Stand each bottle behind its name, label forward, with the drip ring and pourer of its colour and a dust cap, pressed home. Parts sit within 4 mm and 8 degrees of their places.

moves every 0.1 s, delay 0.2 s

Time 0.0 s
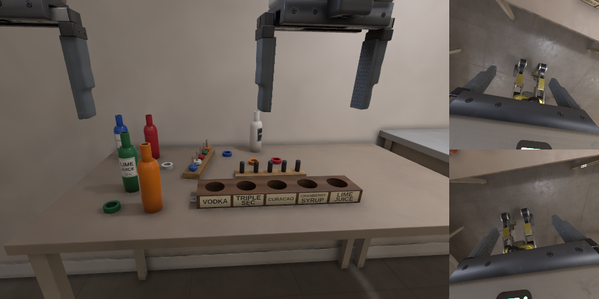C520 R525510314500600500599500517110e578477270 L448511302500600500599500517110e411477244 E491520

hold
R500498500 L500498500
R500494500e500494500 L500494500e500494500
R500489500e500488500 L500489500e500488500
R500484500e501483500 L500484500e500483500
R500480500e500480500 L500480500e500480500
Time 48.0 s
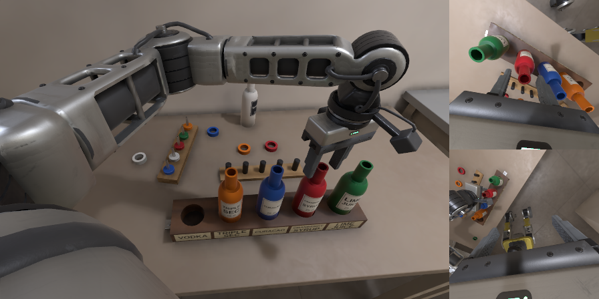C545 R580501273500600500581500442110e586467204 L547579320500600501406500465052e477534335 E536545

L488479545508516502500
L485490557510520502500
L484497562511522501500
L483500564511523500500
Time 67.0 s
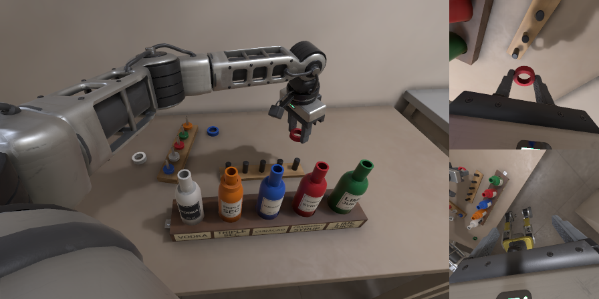C545 R580501273500600500581500442110e586467205 L551594357519598509458499591041e470542336 E536545

L500461445
L495461445
L491468449
L488480456
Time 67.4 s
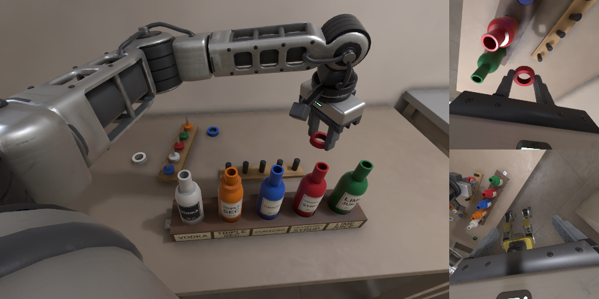C545 R580501273500600500581500442110e586467204 L551578333519598510458499591041e470535337 E536545

L490497469
L495514484
L498519494
L500511498
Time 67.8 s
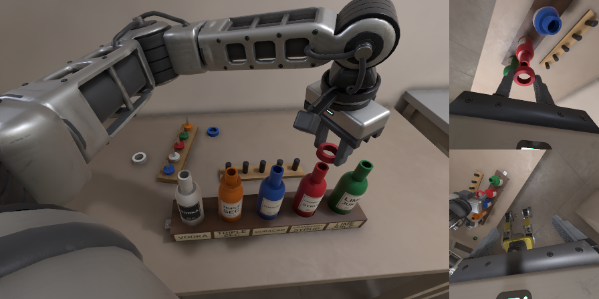C545 R580501273500600500581500442110e586467205 L548575320519598509458500591041e470534337 E536545

L500503500
hold
hold
L500501501
L500503502
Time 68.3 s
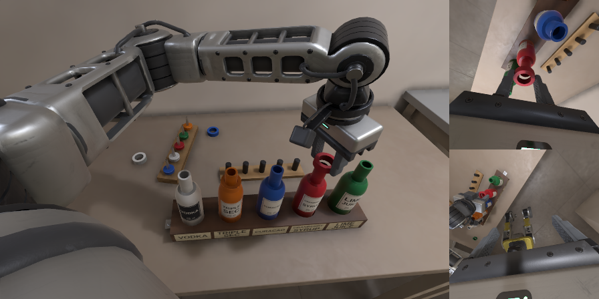C545 R580501273500600500581500442110e586467204 L547578319519598509458500591041e469536337 E536545

L500504502
L500506501
L500508500
L500511500
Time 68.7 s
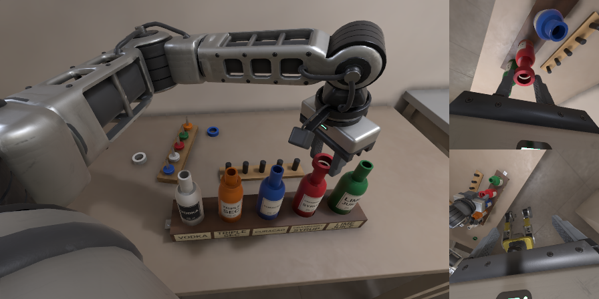C545 R580501273500600500581500442110e586467204 L547580320519598509458500591041e469537337 E536545

L500512500
L500512500
L500512500
L500512500
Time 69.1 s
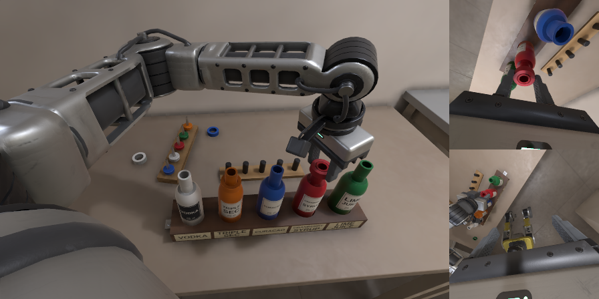C545 R580501273500600500581500442110e586467204 L547585320519598509458500591041e468539336 E536545

L500512500
L499511500
L500507500
L500502500
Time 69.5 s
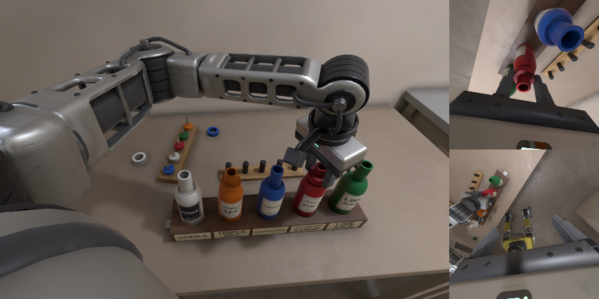C545 R580501273500600500581500442110e586467204 L547590320519598509458500591041e468542336 E536545

hold
hold
L500501500500500500515
hold
hold
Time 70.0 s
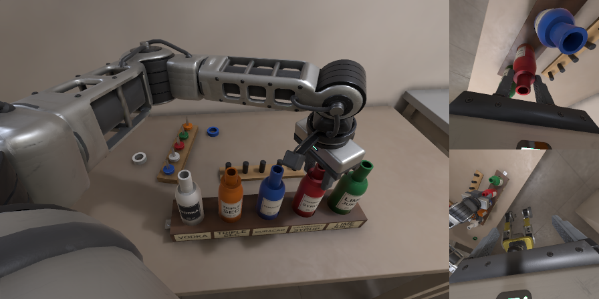C545 R580501273500600500581500442110e586467204 L547591320519598509458500591056e468542336 E536545

hold
L500492500
L500478500
L500467501500500500506
L498462502
